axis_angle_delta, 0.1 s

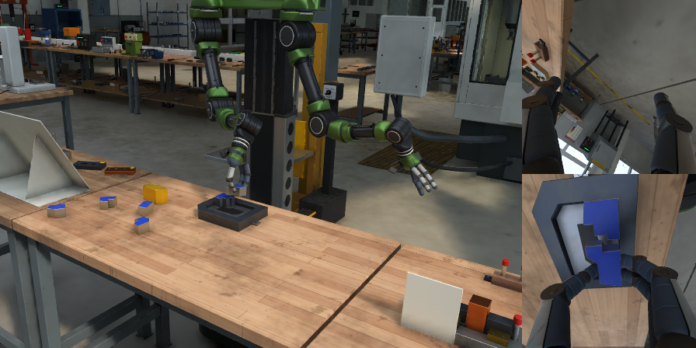R 514 204 1000, 3 3 -100, -99 11 -3, 24, tips 0 -20 144, 12 21 146, -12 21 147. L 247 826 1026, 19 62 -77, -83 -32 -46, 126, tips 0 75 145, 12 -74 147, -12 -74 147. Base. Camera 1988 1061 1621, -84 -44 -32, -47 88 2

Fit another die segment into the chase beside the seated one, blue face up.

right position: -0.2 0.1 -0.5; rotation: -0.50 0.84 -0.21 3.5; gripper: 0.9; thumb: 0.0 2.5 -1.1; index: 0.0 -2.2 -0.9; middle: 0.0 -2.3 -0.9
left position: 0.0 0.0 0.0
